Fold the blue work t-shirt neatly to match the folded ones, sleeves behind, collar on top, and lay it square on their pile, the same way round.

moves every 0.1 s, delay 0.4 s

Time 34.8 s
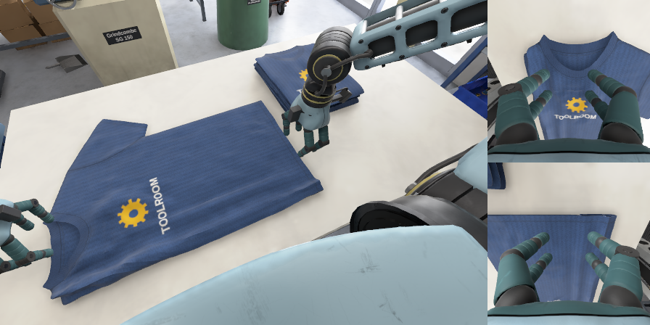C559 R536604332500600500540500408054t518465631i519535631m481535631r481465631e591507302 L400605272500600500460500592054t519535631i519465631m481465631r481535631e378545199

R485513534 L485513535
R485514534 L486513534
R486514532 L487513533
R486514530 L487513531
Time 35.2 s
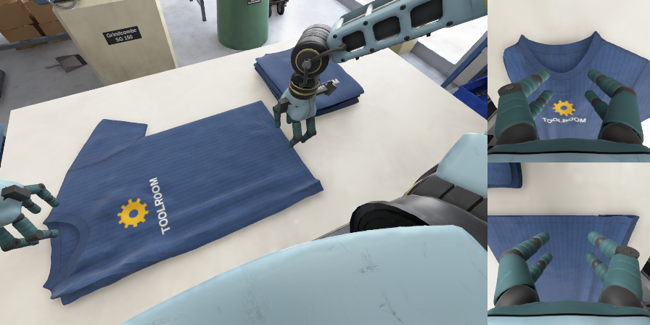C559 R530609344500600500540500409054t518465631i519535631m481535631r481465631e583511311 L395609284500600500460500592054t519535631i519465631m481465631r481535631e376544211

R487513527 L488513528e504501528
R489513524 L490513524e505499527
R491512519 L492512519e504502521
R494512515 L494512515e504503518
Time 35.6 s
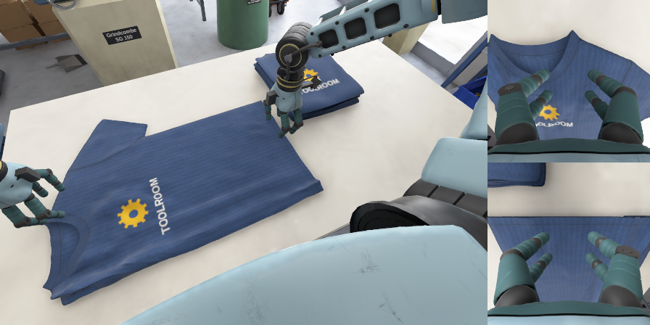C559 R526613353500600500540500408054t518465631i519535631m481535631r481465631e578515316 L390613294500600500460500592054t519535631i519465631m481465631r481535631e376544219

R495511510 L496511511
R497511507 L497511508
R498511505 L498511505
R498511505 L498511504
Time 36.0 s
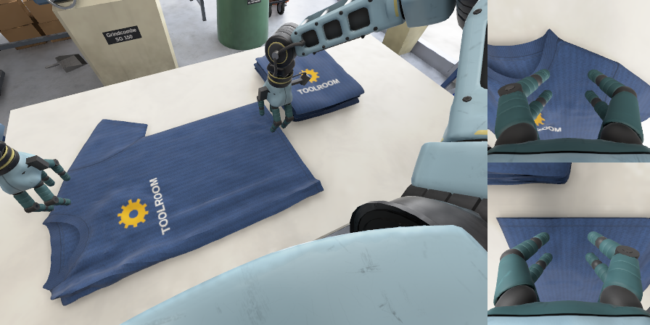C559 R522617361500600500540500408054t518465631i519535631m481535631r481465631e572519321 L387617302500600500460500592054t519535631i519465631m481465631r481535631e378544227

R499511504 L499511503
R499510503 L499510503
R500510501 L500509502
R500508501 L500508501
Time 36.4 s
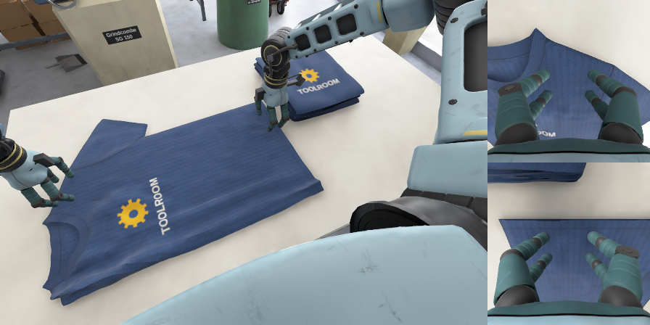C559 R521621364500600500540500408054t518465631i519535631m481535631r481465631e569522323 L385621305500600500460500592054t519535631i519465631m481465631r481535631e379546231

R500507500 L500507500
R500507500 L500507500
R500507499 L500506499
R500506499 L500506499
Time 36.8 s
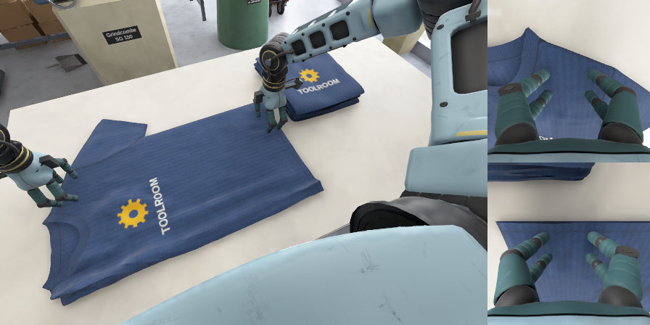C559 R520624366500600500540500408054t518465631i519535631m481535631r481465631e567524324 L385625307500600500460500592054t519535631i519465631m481465631r481535631e379547233

R501505499 L501505499
R501504499 L501505499
R501504499
L500503499
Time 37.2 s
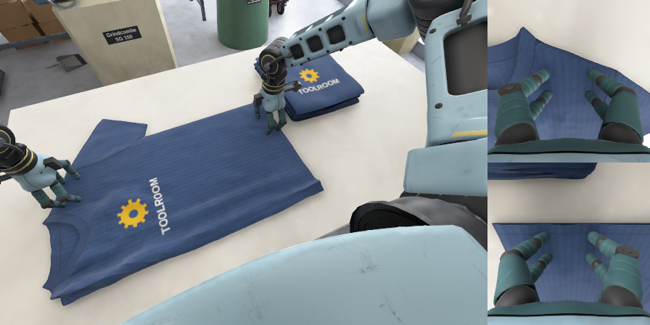C559 R520627366500600500540500408054t518465631i519535631m481535631r481465631e566526325 L385627307500600500460500592054t519535631i519465631m481465631r481535631e379548234

hold
Li500499500
hold
Ri500501500 Lr500501500
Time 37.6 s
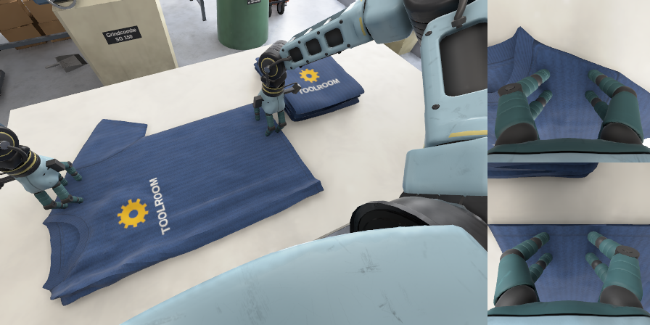C559 R520629366500600500540500408054t518465631i519535631m481535631r481465631e565526325 L385629307500600501460500592054t519535631i519465631m481465631r481535631e380549234

Lm500499500
hold
Lt500501500
Rm500501500
R501501500 Lt500501499i500499500m500499499
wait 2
Lm500499500
hold
Rt501500500r500499500 Lr500501499
Lt500500501m500499501
Rt500504499i500494499m500494499r500506499 Lt500496500i500506499m500506500r500494499
Rt500510498i500484497m500484497r500516497 Lt500488498i500518497m500518497r500482497
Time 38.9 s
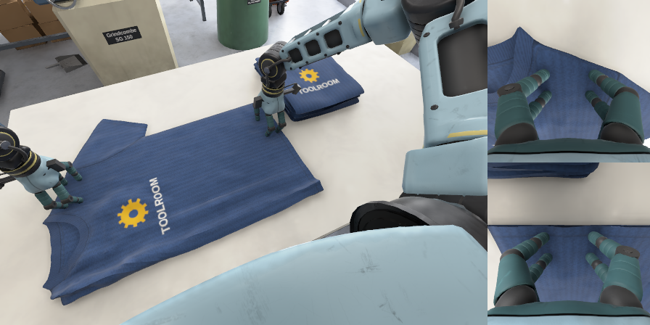C559 R520629366500600500540500408055t519465631i519535631m481536631r481465631e565527325 L385629307500600500460500592055t519536630i519465631m481464630r481535631e380549234

Rt500517496i500475494m500475494r500525494 Lt500481496i500529493m500529493r500471493
Rt500514498i500480496m500480496r500519496 Lt500484497r500476494
Rt500507499i500490498m500490498r500510498 Lt500492498i500513496m500513496r500487496
Rt500497502i500504502m500504502r500496502 L501499499t500503501i500495502m500495502r500505502
Rt500489503i500515504m500514504r500485504 Lt500511503i500482505m500482505r500518505
Rt500488503i500517504m500517504r500483504 Lt500513504i500479506m500480506r500521506
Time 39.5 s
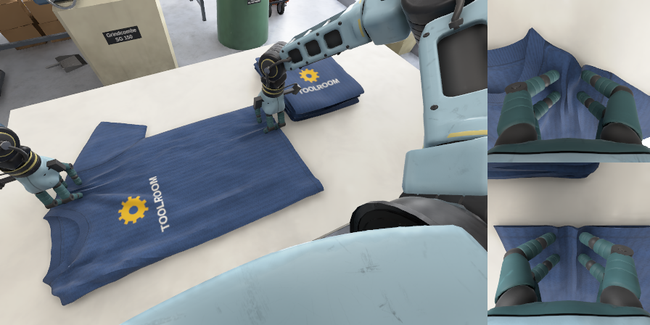C559 R520629366500600500540500408025t519478628i519518628m481519628r481482628e565527325 L385629307500600500460500592021t519521628i519484627m481484627r481516627e380549234

Ri500514502m500515502r500485502 Lt500509502
Rt500495500i500510501m500512501r500492501 Lt500506501i500489502m500490502r500509502
Rt500497500i500507501 Lt500504501i500492501m500492501r500506501
Rm500506501r500499501 Lt500501500i500493500
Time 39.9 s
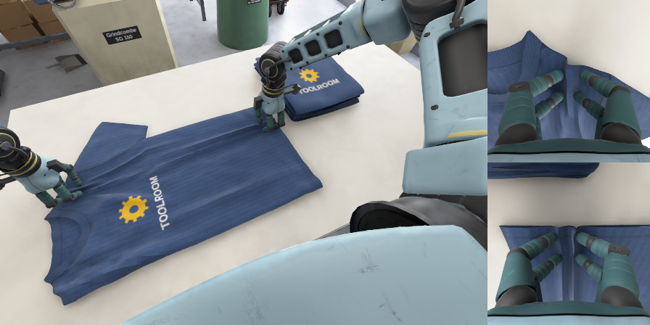C559 R520629366500600500540500408036t519473631i519524630m481524630r481476630e565527325 L385629307500600501460499592033t519526630i519478629m481477629r481522629e380549234

Rt500504499i500494499m500494499r500506499 Lt500497499i500504499m500504499r500496499
Rt500515497i500478495m500477495r500521495 Lt500491498i500513497m500513497r500487497
Rt500525492i500463486m500462486r500535486 Lt500486497i500522495m500522494r500479494
Rt500524491i500465484m500464485r500534485 Lt500487497i500521494m500521494r500480494
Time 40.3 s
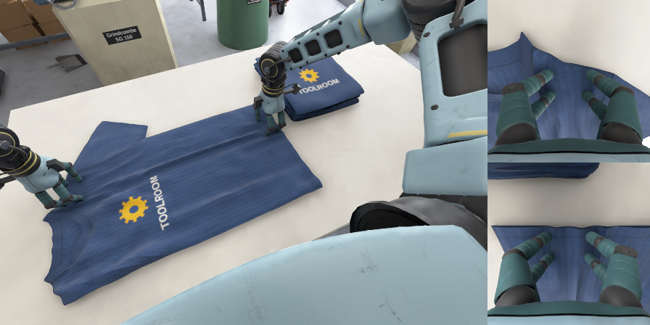C559 R520629366500600500540500408049t519468631i519533631m481534631r481469631e565527325 L385629307500600501460500592047t519532632i519470631m481470631r481530631e380549234

Rt500514496i500481493m500481493r500518493 Lt500491498i500514497m500514497r500487497
Rt500504501i500496501m500496501r500503501 Lt500496500i500504500m500504500r500496500
Rt500501502i500501503m500501503r500499503 Lt500499501i500498502m500499502r500501502
Rt500500501i500502502m500502502r500498502 Lt500501502i500496503m500497502r500502502
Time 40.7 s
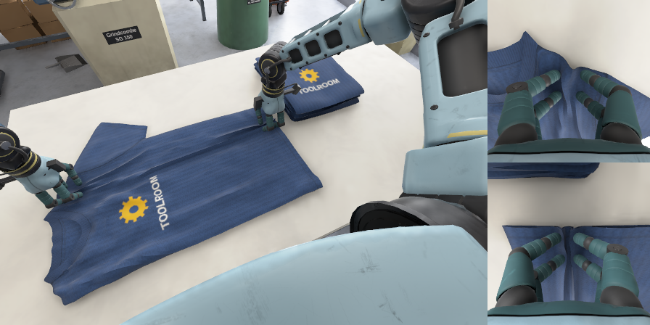C559 R520629366500600500540500408002t519488626i519506623m481506623r481495623e565527325 L385629307500600500460500592016t519519628i519487627m481488627r481513627e380549234

Rt500495502i500508503m500508503r500492504 Lt500504502i500492504m500493503r500506503
Rt500490502i500514504m500514504r500485504 Lt500507502i500488503m500488503r500511503
Rt500489502i500516504m500516504r500484504 Lt500507501i500487502m500488502r500512502
Ri500514503m500514503r500486503 Lt500506501i500488502m500489502r500511502
Ri500511502m500510502r500490502 Lt500505500i500491501m500491501r500509501
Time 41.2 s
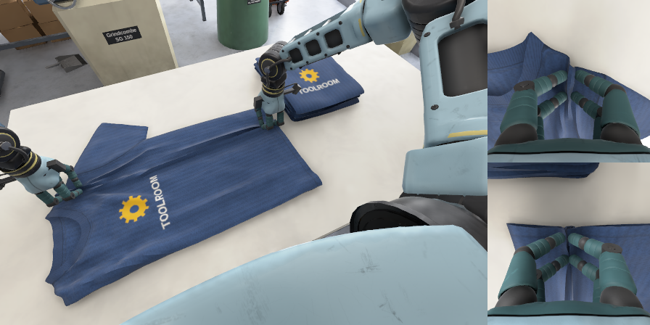C559 R520629366500600500540500408004t519488628i519507627m481507626r481493626e565527325 L385629307500600501460500592010t519516629i519490627m481490628r481511628e380549234

Ri500508501m500508501r500492501 Lt500503501i500493501m500493501r500507501
Rt500499501i500506501m500505501 Lt500501500
Rt500504500i500493499m500493499r500507499 Lt500496499i500506499m500506499r500493499
Rt500515495i500475492m500475492r500526492 Lt500484495i500524492m500523492r500476492
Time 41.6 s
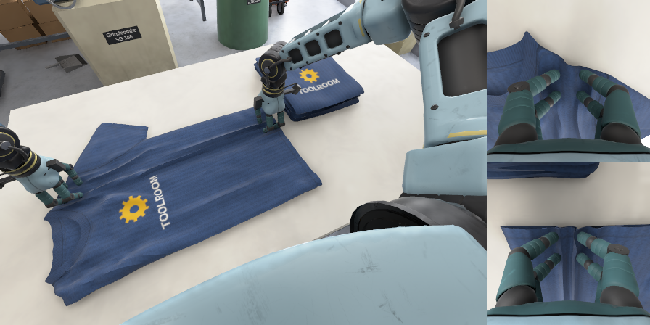C559 R520629366500600500540500408028t519477630i519521630m481522630r481478630e565527325 L385629307500600501460499592029t519523631i519479630m481479630r481522631e379549234

Rt500524489i500461481m500461481r500539481 Lt500475489i500537482m500537482r500463481
Rt500522490i500466482m500466482r500535482 Lt500476489i500534481m500534481r500466480
Rt500511497i500484493m500484493r500516493 Lt500488496i500517492m500519491r500481491
Rt500509498i500486495m500489496r500512496 Lt500490497i500514495m500517493r500484493
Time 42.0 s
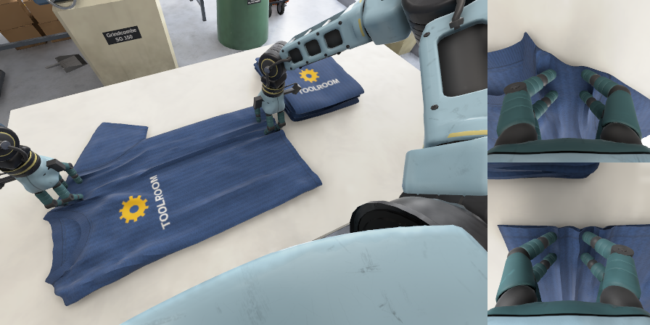C559 R520629366500600500540500408034t519476631i519526631m481526631r481473631e565527325 L385629307500600501460500592034t519525631i519475631m481475631r481525631e380549234

Rt500502501i500496500m500498501r500502501 Lt500497500i500504500m500506499r500494499
Rt500492504i500511505m500514506r500486506 Lt500503502i500496503m500498502r500502502
Rt500491504i500513505m500516506r500483506 Lt500498500i500503500m500505499r500495499
Rt500498501i500502502m500504503r500496503 Lt500491497i500511495m500513494r500487494
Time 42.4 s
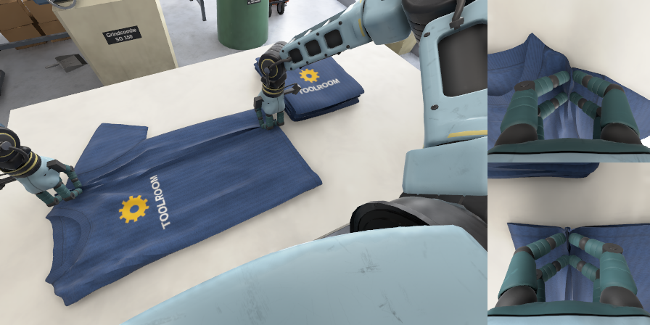C559 R520629366500600500540500408003t519489627i519508627m481506625r481495626e565527325 L385629307500600501460500592002t519512627i519494625m481492626r481508627e380549234

Rt500506498i500491497m500491497r500509497 Lt500489496i500515493m500516492r500483492
Rt500512496i500483493m500482493r500519493 Li500513494m500515493r500485493
Rt500511496i500484493m500484493r500517493 Lt500493498i500510496m500512495r500488495
Rt500513494i500480489m500479489r500522488 Lt500487494i500518490m500521489r500480489
Ri500481490r500521489 Lt500483492i500523487m500525486r500475486
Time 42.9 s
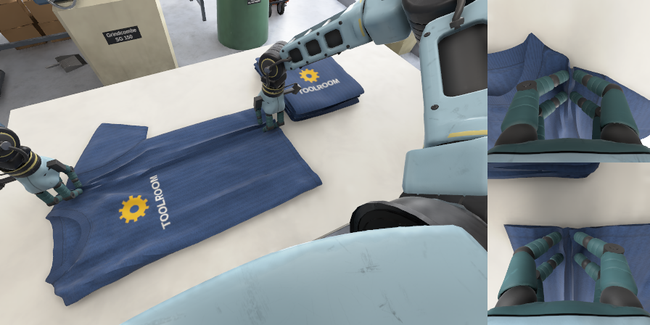C559 R520629366500600500540501408017t519483631i519515631m481516631r481484631e565527325 L385629307500600501460500592003t519512629i519493627m481492628r481508628e380549234

Rt500519490i500472482m500470482r500530481 Lt500478488i500529480m500532479r500469479
Rt500523487i500468476m500466476r500534475 Lt500477487i500531478m500533476r500467476
Ri500467476m500465475r500535474 Li500531477
Lt500476486m500533475r500466475
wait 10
R501498498 L501498499
R501495497 L501495498
R502492496 L502492497
R503489495 L502489495
R503487493 L503486494
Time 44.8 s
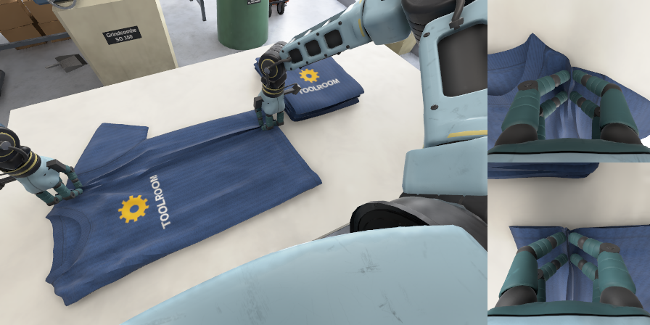C559 R520629366500600500540500408002t519489629i519507628m481509629r481492629e565527325 L385629307500600501460500592001t519511629i519494628m481492629r481508629e380549234

R503485492 L503484493
R504484491 L503484493
R504484492 L504484492
R505484491 L504484491
